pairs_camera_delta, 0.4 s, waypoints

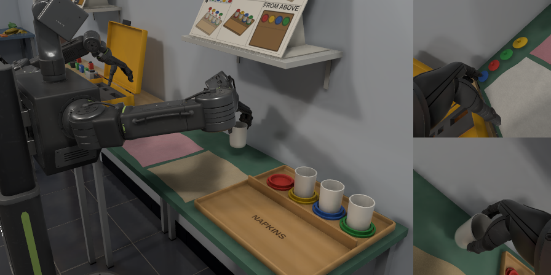R 111 -34 1384, 0 91 41, 81 -24 53, 56, tips 13 5 106, 20 75 107, 5 72 105, -9 36 47, -18 35 42. L -361 -234 1659, 0 91 41, -81 24 -53, 81, tips 13 10 103, 18 -89 104, 3 -90 105, -11 -90 102, -24 -88 86. Base. Camera 645, 0 -91 -41

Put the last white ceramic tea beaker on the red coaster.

R: position x=+87 y=+60 z=-137 rotation rx=-0.2 ry=+0.0 rz=+0.1 grip=-15 thumb thumb_x=+0 thumb_y=+9 thumb_z=+0 index index_x=+0 index_y=+0 index_z=+0 middle middle_x=+0 middle_y=-10 middle_z=-1 ring ring_x=+0 ring_y=+0 ring_z=+0 little little_x=+0 little_y=+0 little_z=+0 | L: position x=+0 y=+0 z=+0 rotation rx=+0.1 ry=+0.0 rz=+0.0 | base forward=+0 left=+0 turn_left=+0.0
